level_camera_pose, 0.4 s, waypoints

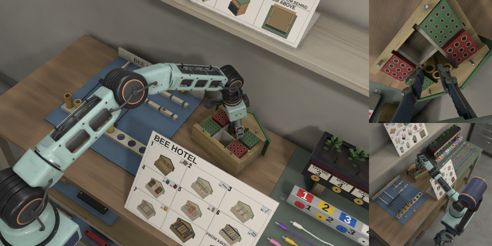R 295 1091 869, 28 95 9, -26 -1 96, 35. Base. Camera 1201, 7 78 63, 100 -9 0
R574773467528595509474499596035 B500500500

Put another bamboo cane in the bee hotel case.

R572769467528595509474499596038
